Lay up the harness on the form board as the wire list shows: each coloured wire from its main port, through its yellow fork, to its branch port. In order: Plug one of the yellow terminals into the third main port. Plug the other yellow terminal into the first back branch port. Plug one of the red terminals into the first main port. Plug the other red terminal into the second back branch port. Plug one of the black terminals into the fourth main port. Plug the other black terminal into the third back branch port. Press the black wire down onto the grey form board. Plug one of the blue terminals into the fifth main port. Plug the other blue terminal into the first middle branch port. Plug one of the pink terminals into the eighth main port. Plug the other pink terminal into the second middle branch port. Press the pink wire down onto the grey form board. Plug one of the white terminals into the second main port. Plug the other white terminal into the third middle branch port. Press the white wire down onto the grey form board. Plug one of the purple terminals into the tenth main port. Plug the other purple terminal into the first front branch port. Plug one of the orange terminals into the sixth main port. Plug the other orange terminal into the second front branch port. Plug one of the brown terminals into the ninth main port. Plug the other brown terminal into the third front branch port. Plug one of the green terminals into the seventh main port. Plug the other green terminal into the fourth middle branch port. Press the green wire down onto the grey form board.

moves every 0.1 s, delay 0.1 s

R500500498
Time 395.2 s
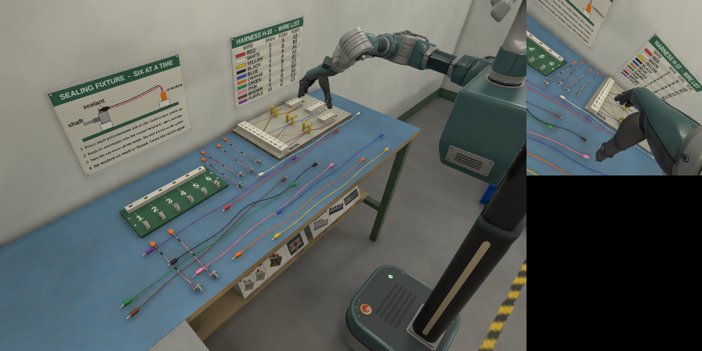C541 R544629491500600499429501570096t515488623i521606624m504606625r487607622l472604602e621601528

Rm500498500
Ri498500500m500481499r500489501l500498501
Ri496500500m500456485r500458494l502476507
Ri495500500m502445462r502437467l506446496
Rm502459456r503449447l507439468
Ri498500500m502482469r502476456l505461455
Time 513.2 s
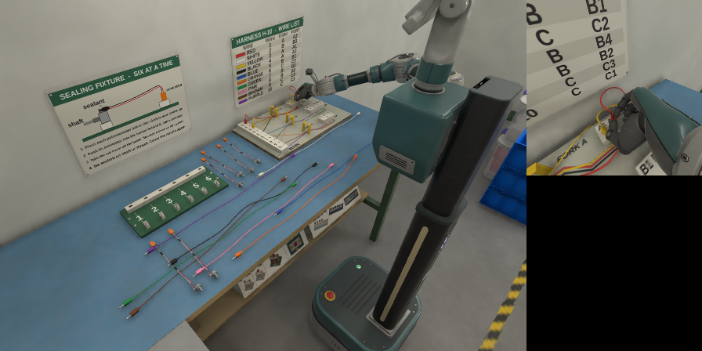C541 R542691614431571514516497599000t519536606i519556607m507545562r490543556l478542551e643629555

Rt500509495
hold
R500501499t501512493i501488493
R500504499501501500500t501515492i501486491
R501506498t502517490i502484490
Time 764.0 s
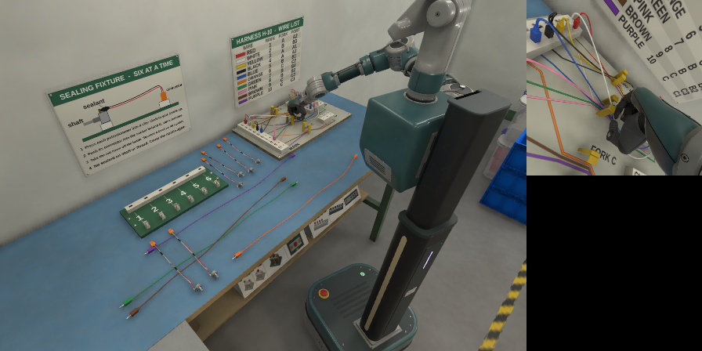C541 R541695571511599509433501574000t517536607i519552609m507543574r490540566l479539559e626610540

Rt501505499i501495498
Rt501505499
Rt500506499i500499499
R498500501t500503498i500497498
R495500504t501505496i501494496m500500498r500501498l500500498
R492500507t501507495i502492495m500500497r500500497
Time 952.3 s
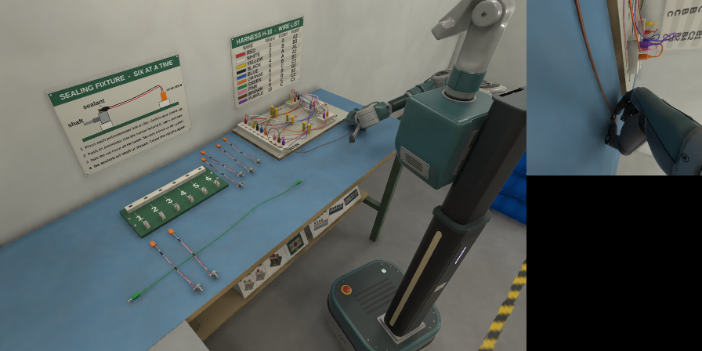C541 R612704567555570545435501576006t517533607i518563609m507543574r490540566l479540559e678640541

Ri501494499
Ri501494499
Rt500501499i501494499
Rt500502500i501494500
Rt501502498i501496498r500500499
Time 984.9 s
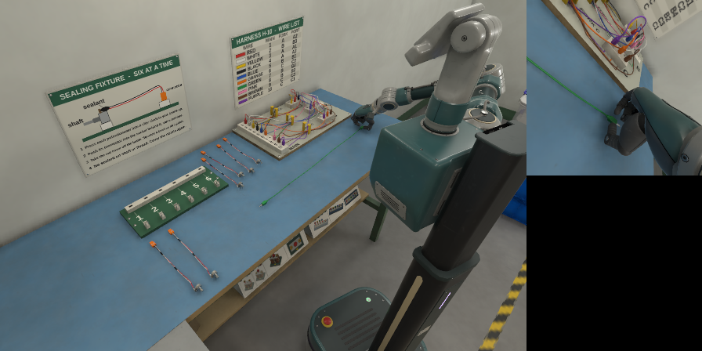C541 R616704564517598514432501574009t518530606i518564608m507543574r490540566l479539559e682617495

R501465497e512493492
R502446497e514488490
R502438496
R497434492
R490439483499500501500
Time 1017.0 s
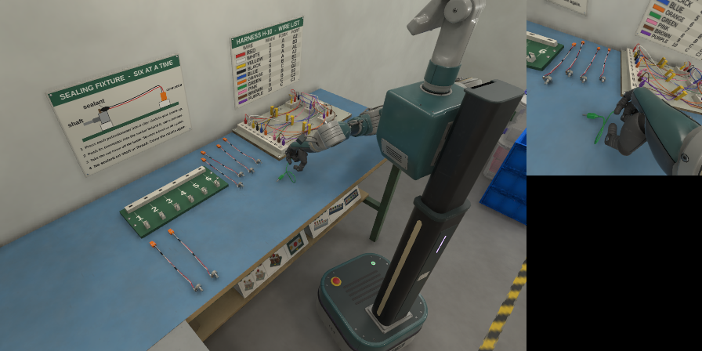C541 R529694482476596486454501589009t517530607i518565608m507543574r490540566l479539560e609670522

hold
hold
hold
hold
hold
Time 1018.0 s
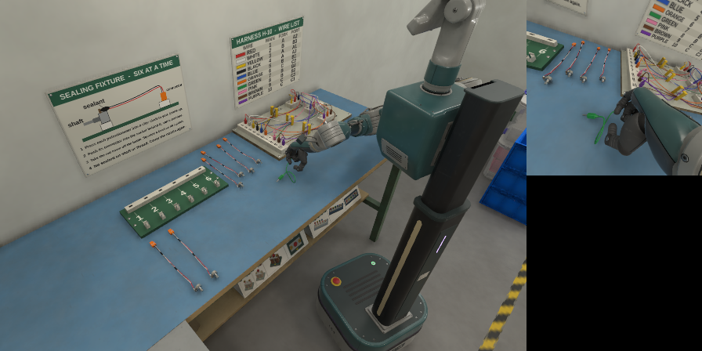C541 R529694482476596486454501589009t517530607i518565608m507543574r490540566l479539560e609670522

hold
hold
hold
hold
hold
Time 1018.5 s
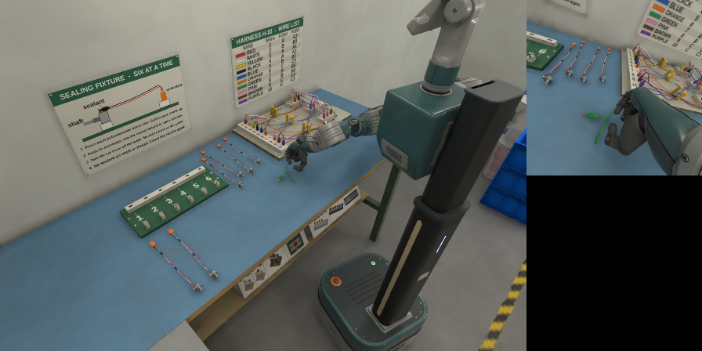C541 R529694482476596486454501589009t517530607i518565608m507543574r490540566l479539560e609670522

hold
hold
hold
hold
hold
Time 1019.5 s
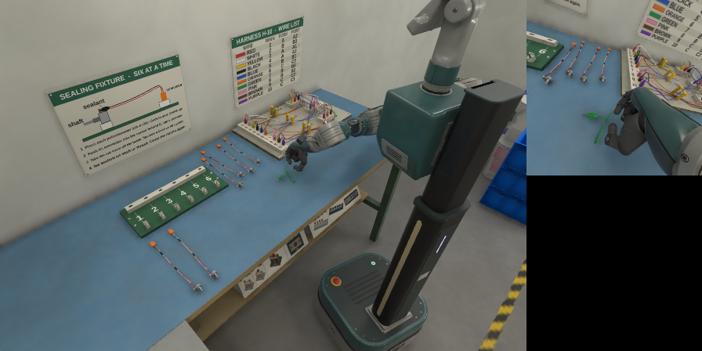C541 R529694482476596486454501589009t517530607i518565608m507543574r490540566l479539560e609670522

hold
hold
hold
hold
hold
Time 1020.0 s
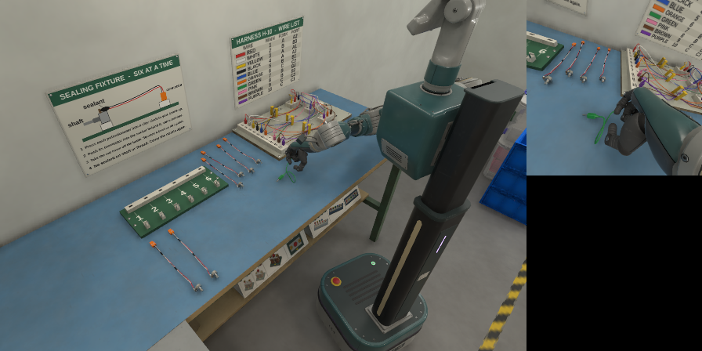C541 R529694482476596486454501589009t517530607i518565608m507543574r490540566l479539560e609670522

hold
hold
hold
hold
hold
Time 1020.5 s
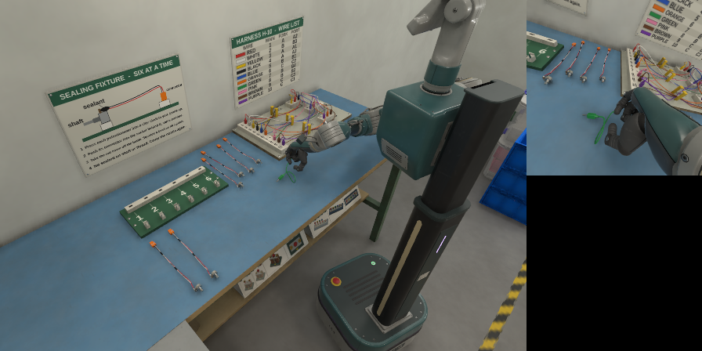C541 R529694482476596486454501589009t517530607i518565608m507543574r490540566l479539560e609670522

hold
hold
hold
hold
hold
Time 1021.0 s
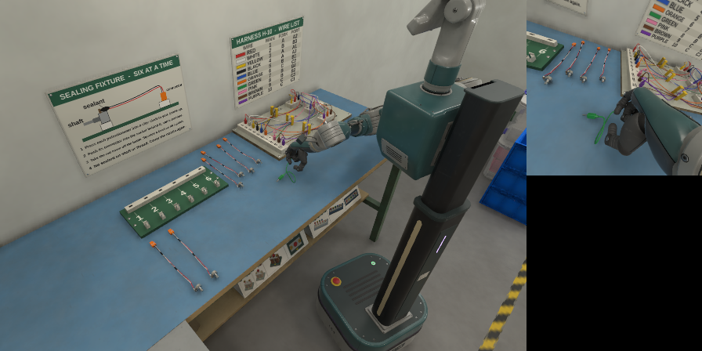C541 R529694482476596486454501589009t517530607i518565608m507543574r490540566l479539560e609670522

hold
hold
hold
hold
hold
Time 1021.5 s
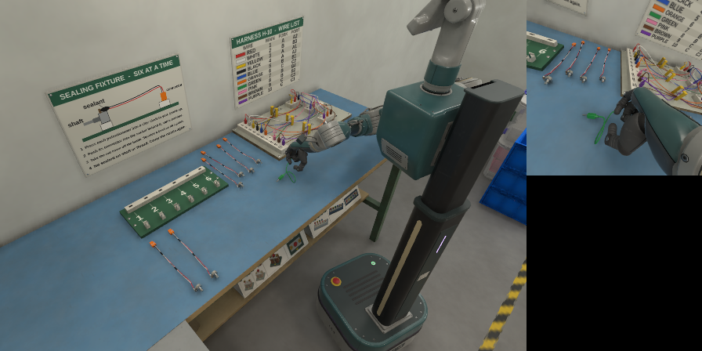C541 R529694482476596486454501589009t517530607i518565608m507543574r490540566l479539560e609670522

hold
hold
hold
hold
hold
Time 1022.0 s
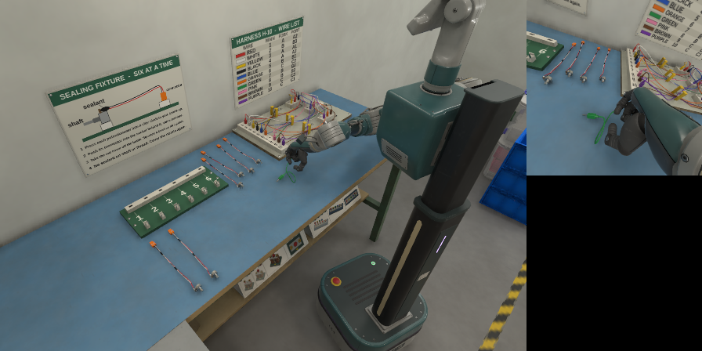C541 R529694482476596486454501589009t517530607i518565608m507543574r490540566l479539560e609670522

hold
hold
hold
hold
hold
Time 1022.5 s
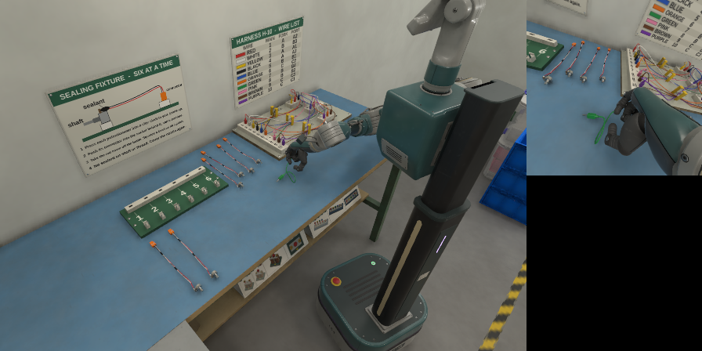C541 R529694482476596486454501589009t517530607i518565608m507543574r490540566l479539560e609670522

hold
hold
hold
hold
hold
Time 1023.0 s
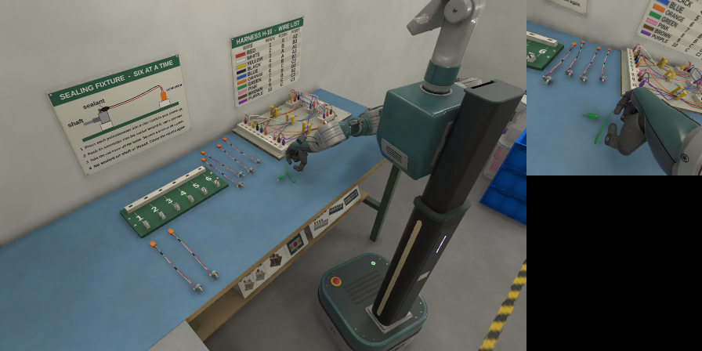C541 R529694482476596486454501589009t517530607i518565608m507543574r490540566l479539560e609670522

hold
hold
hold
hold
hold
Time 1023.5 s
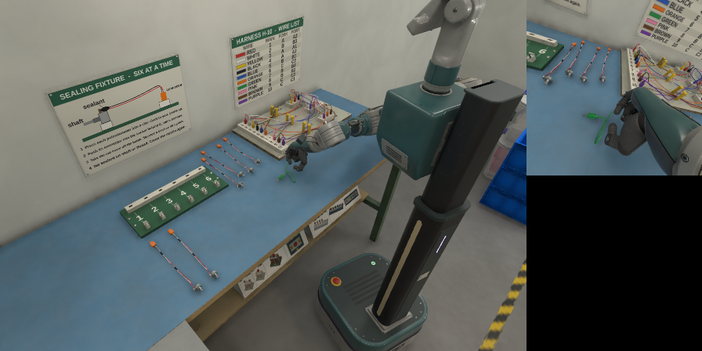C541 R529694482476596486454501589009t517530607i518565608m507543574r490540566l479539560e609670522

hold
hold
hold
hold
hold
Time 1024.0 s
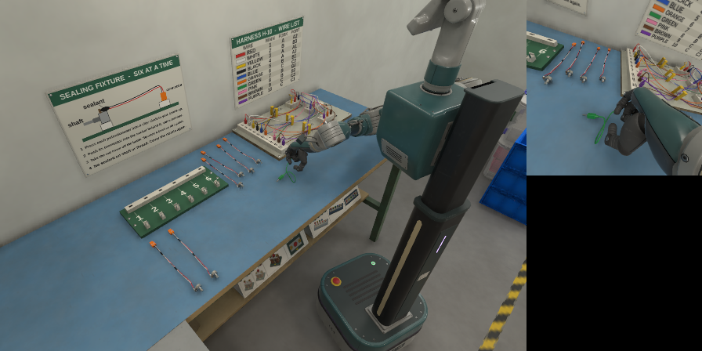C541 R529694482476596486454501589009t517530607i518565608m507543574r490540566l479539560e609670522

hold
hold
hold
hold
hold
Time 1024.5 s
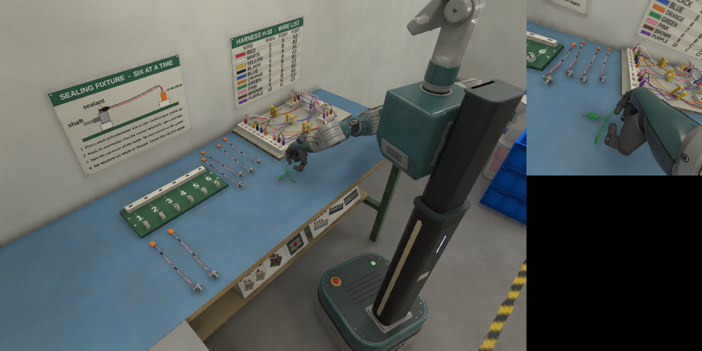C541 R529694482476596486454501589009t517530607i518565608m507543574r490540566l479539560e609670522

hold
hold
hold
hold
hold
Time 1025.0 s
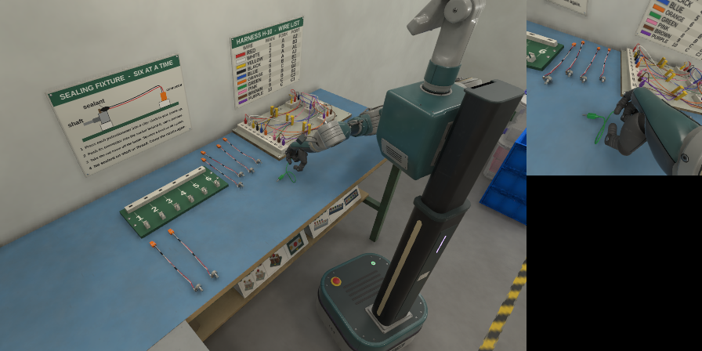C541 R529694482476596486454501589009t517530607i518565608m507543574r490540566l479539560e609670522

hold
hold
hold
hold
hold
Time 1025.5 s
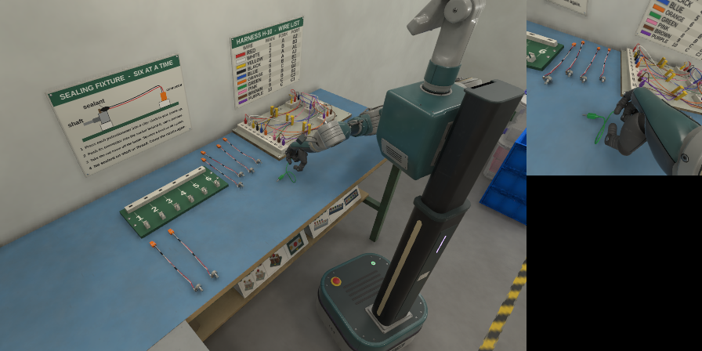C541 R529694482476596486454501589009t517530607i518565608m507543574r490540566l479539560e609670522

hold
hold
hold
hold
hold
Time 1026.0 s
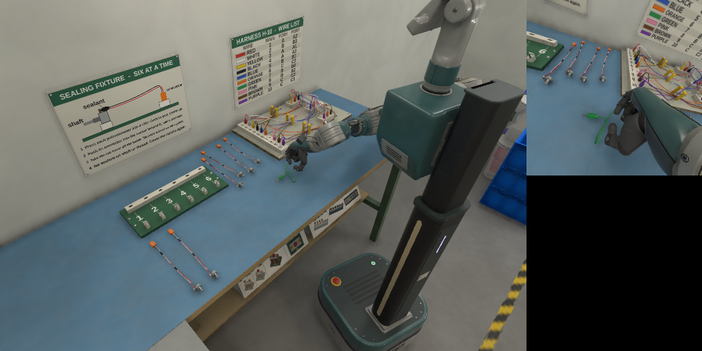C541 R529694482476596486454501589009t517530607i518565608m507543574r490540566l479539560e609670522

hold
hold
hold
hold
hold
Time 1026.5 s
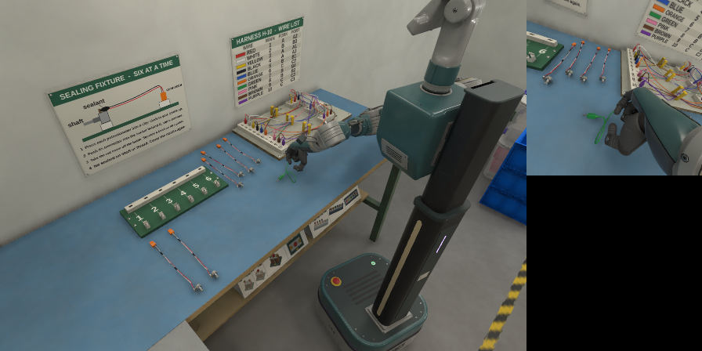C541 R529694482476596486454501589009t517530607i518565608m507543574r490540566l479539560e609670522

hold
hold
hold
hold
hold
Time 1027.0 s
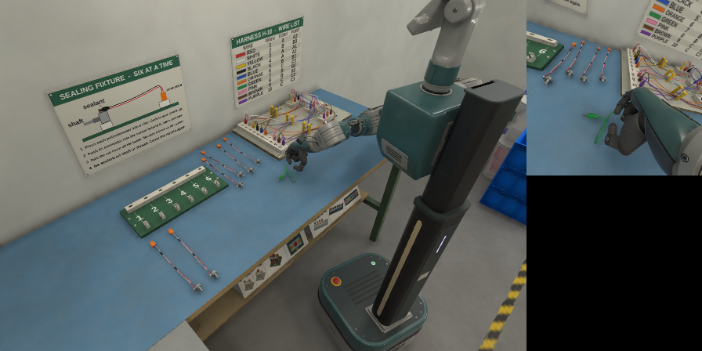C541 R529694482476596486454501589009t517530607i518565608m507543574r490540566l479539560e609670522

R492502495503497495500
R483505491506494490500
R477507488508492487500
R478509488508493487500
R485513492506495490500
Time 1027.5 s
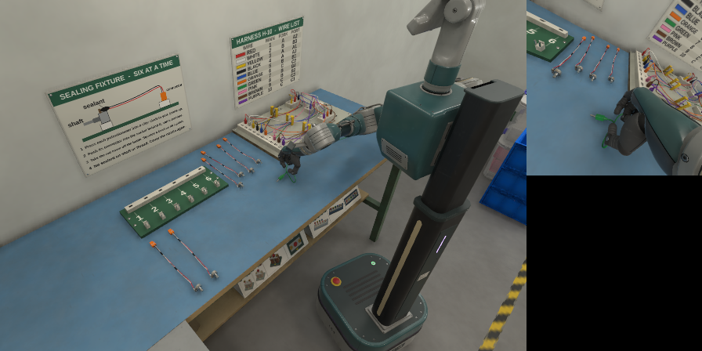C541 R522697479493600494446501584009t517530607i518565608m507543574r490540566l479539560e599665516

R493517495504497495500
R498517498
R500514499500499500500e502502500
R501509499
R501503500500500500500
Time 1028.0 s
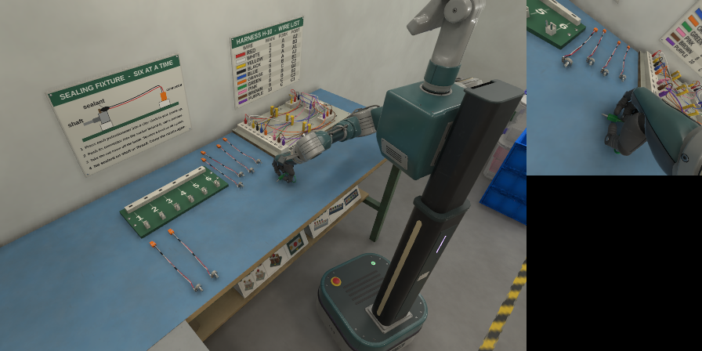C541 R520704478498600497443502582009t517530607i518565608m507543574r490540566l479539560e597665514

hold
Rt500503500i500496500
Rt500505500i500494500
hold
Ri501494500
Ri501494500
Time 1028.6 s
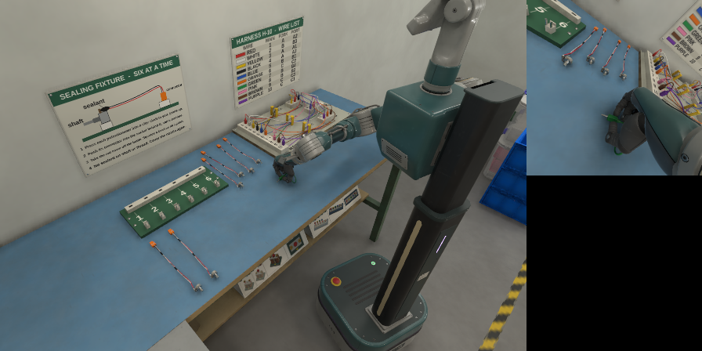C541 R520704478498600497443502582003t517534607i518560609m507543574r490540566l479539560e597665514

Rt500497499i500498499
Rt501507495i501492494m500500498r500500498l500500499
Rt502517490i503486489m500500497r500500497l500500497
Rt503522486i504482486m500500497l501500497
Ri504483488m500500497r500500497
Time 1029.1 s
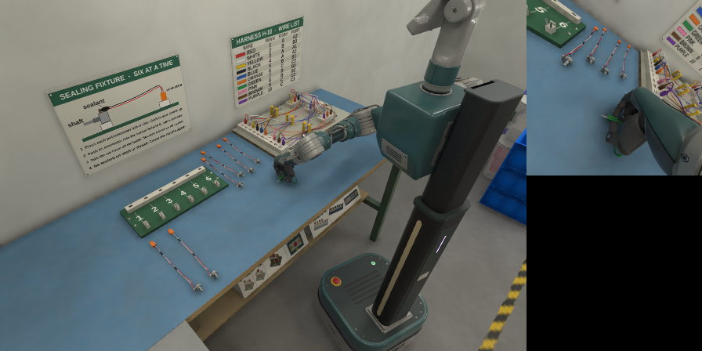C541 R520704478498600497443502582000t518534606i519555606m507544572r490540564l479539558e597665514

Rt503523485i504481487m500500497r500500497l501501497
Rm500500497
Rm500500497r500500497l500500498
Rm500500497r500500497l500500498
hold
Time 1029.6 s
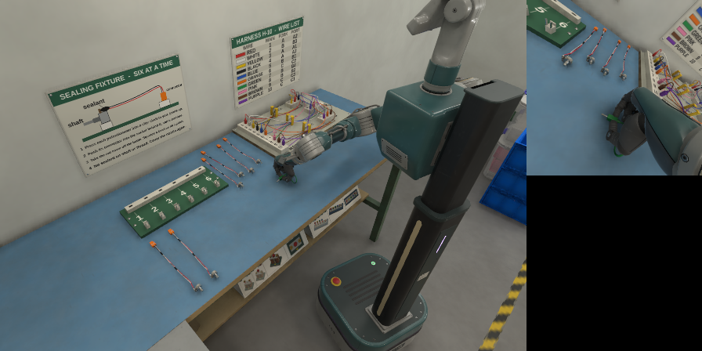C541 R520704478498600497443502582000t518535607i519556607m507544567r491540560l479540554e597665514

Rm500500497r500501497l500501498
hold
hold
R501487499t503522484m500501498r499501499l500501499
R500474500
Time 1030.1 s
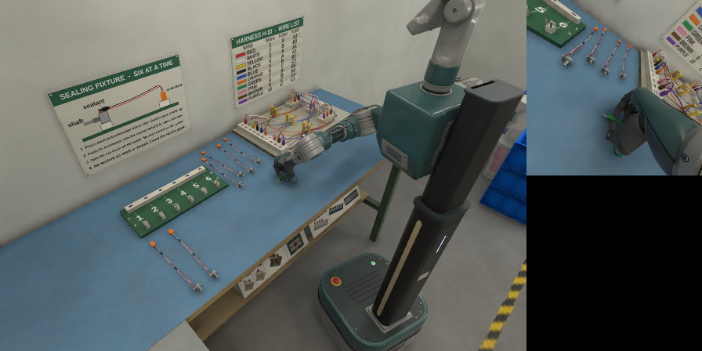C541 R520704478498600497443502582000t518535607i519556607m507544564r491541557l479541552e597665514

R499462502501498500500
R500458507502495499500i504480487r500502499e491471515
R499450516504489498500e491446531
R498444526507483497500e495423542
R497443533508479496500e504412543
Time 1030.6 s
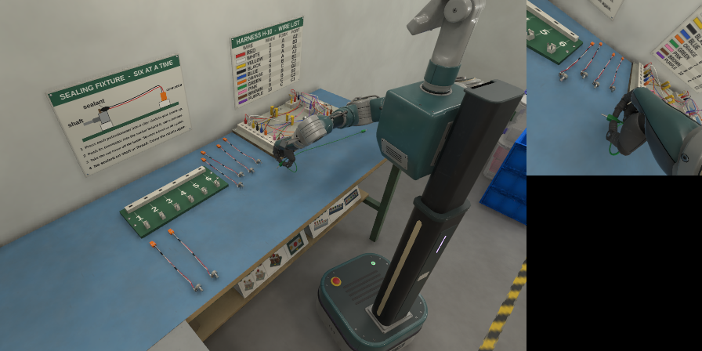C541 R519683483500600500435499576000t518535607i519555608m507545562r490543556l478541551e593644524

R498447535509477496500e514419537
R497459538510475496500e523444531
R497473541510473496500e527468526
R497488543510472496500
R497497544510473496500
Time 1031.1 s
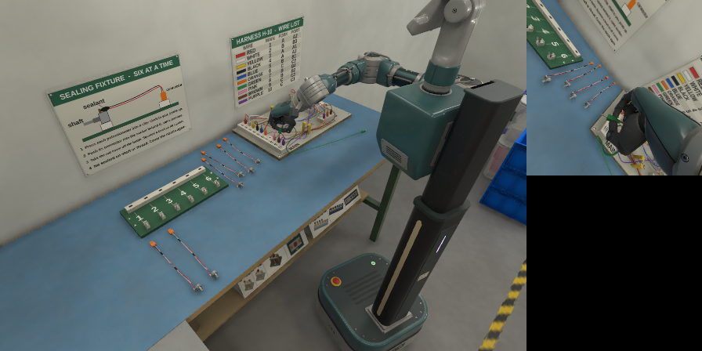C541 R518662503503598517409496542000t518535607i519555608m507545562r490543556l478541551e604618540

R497505543511473496500e527505518
R497508543511473496500e526508516
R497510540510474496500
R498508537509476497500
R499505522506485498500
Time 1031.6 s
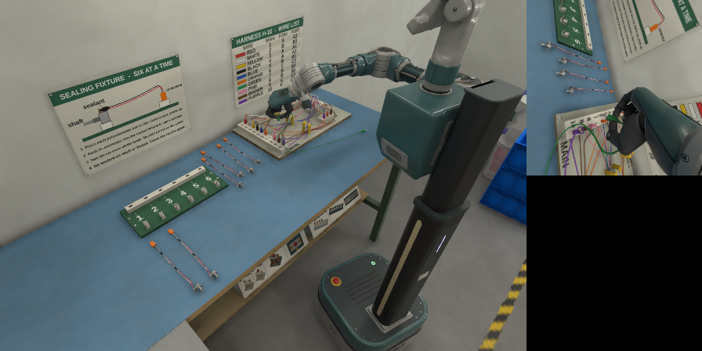C541 R516665526499594534400500496000t518535607i519555608m507545562r490543556l478541551e616620547

R500502509503494499500
R499500499501499500500
hold
hold
Rt503522483
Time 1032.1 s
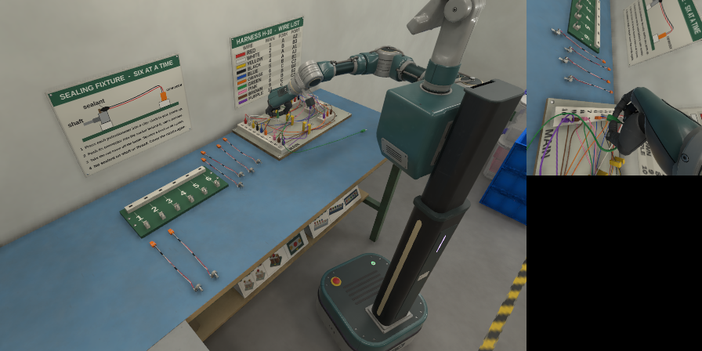C541 R516666530497593537401502486000t518535607i519555608m507545562r490543556l478541551e617620547

hold
hold
hold
hold
hold
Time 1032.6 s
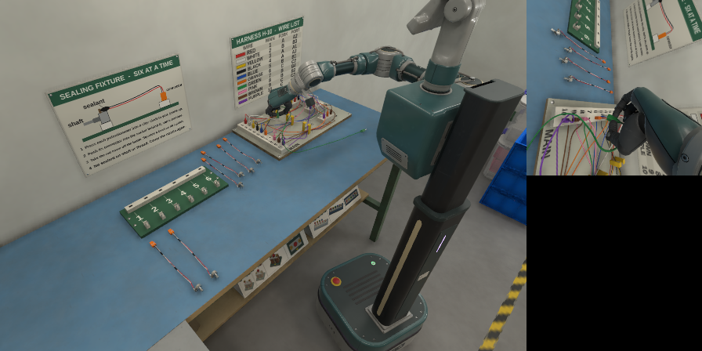C541 R516666530497593537401502486000t518536607i519555608m507545562r490543556l478541551e617620547

hold
hold
hold
hold
hold
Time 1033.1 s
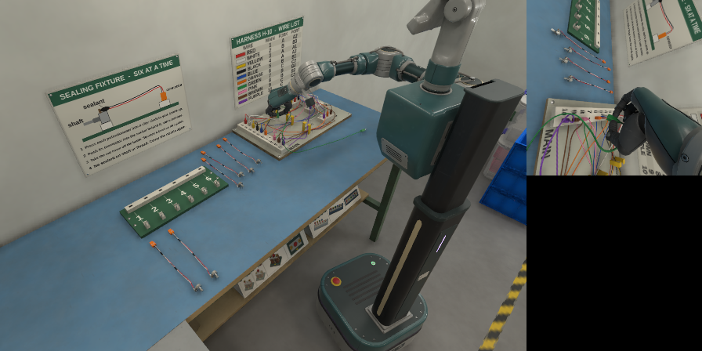C541 R516666530497593537401502486000t518536607i519555608m507545562r490543556l478541551e617620547

hold
hold
hold
hold
hold
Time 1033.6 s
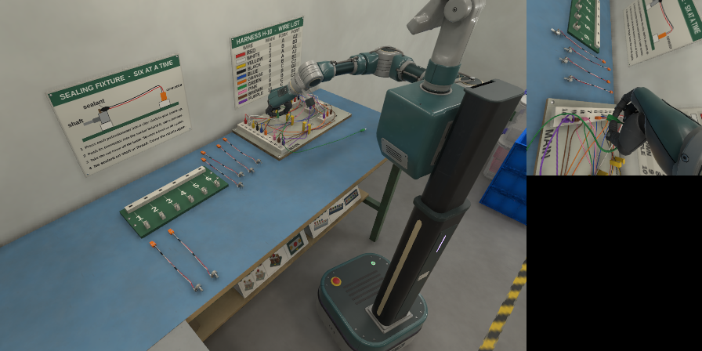C541 R516666530497593537401502486000t518536607i519555608m507545562r490543556l478541551e617620547

hold
hold
hold
Rt503523482i504481487
hold
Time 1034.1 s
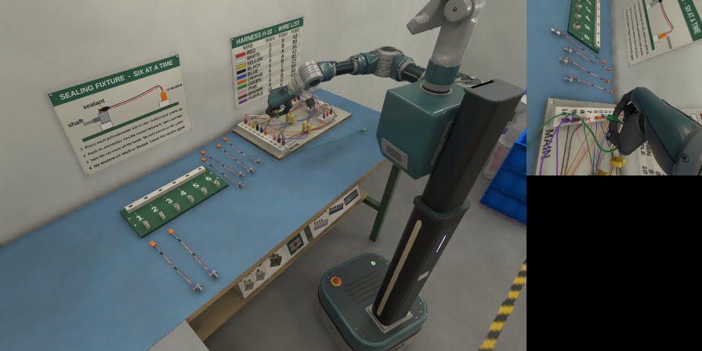C541 R516666530497593537401502486000t518536607i519555608m507545562r490543556l478541551e617620547

hold
hold
hold
hold
hold
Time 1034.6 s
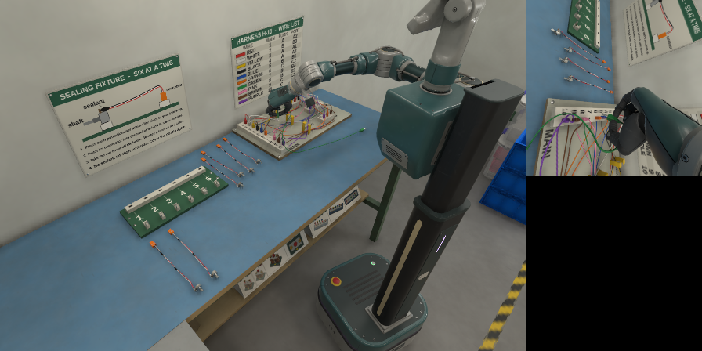C541 R516666530497593537401502487000t518536606i519556608m507545562r490543556l478541551e617620547

hold
hold
hold
hold
hold
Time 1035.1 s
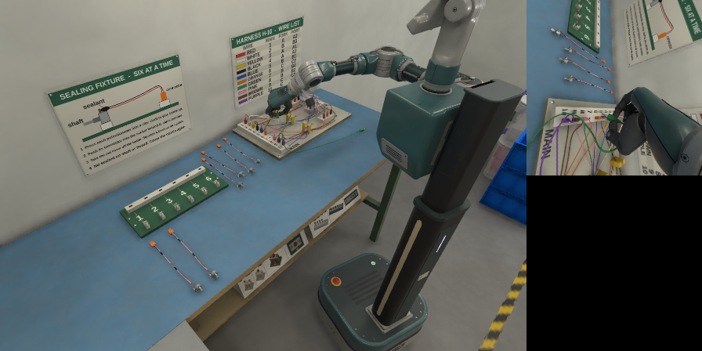C541 R516666530497593537401502487000t518536606i519556608m507545562r490543556l478541551e617620547

R498505501507494503500
R496510503513487506500
R495514504516484507500
R494513505517484508500
R494513504517484508500
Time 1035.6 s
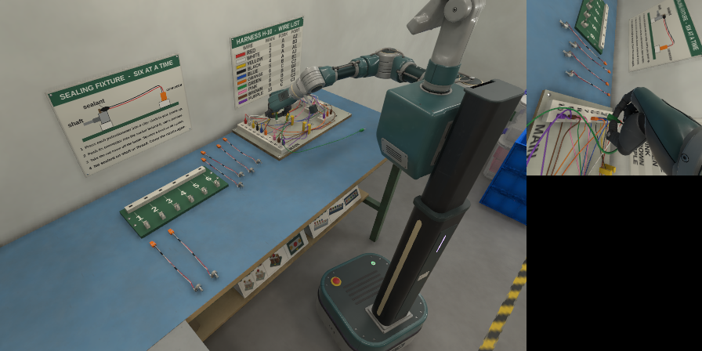C541 R514670532483585551404499470000t518536606i519556608m507545562r490543556l478541551e620623549

R494513504517483508500
R494513505517483508500
R494513505517484508500
R495514505516484508500
R495513504515485507500
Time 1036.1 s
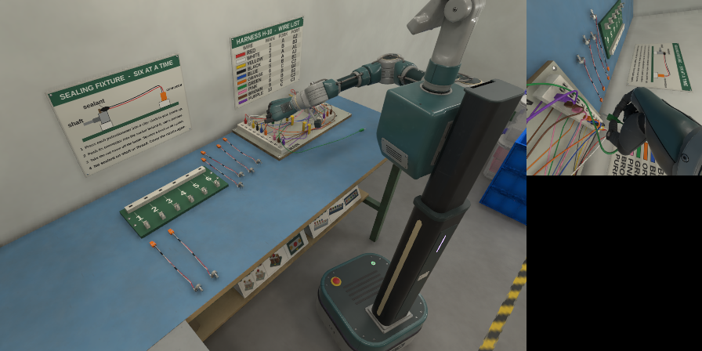C541 R510675536456563564417500444000t518536606i519556608m507545562r490543556l478541551e625630550

R497509502510490505500
hold
hold
R499499499
hold
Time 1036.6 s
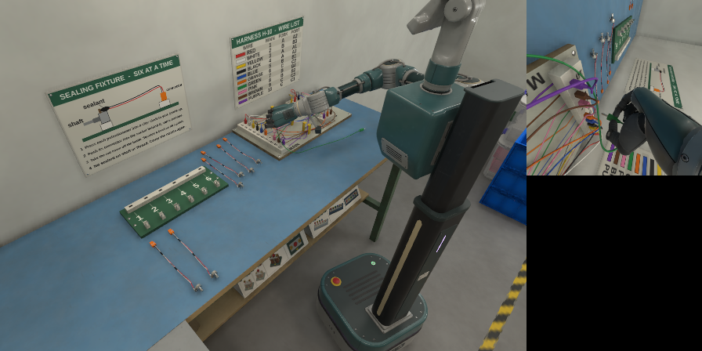C541 R508678537445553565424502435000t518536606i519556608m507545562r490543556l478541551e626633550

hold
hold
hold
hold
hold
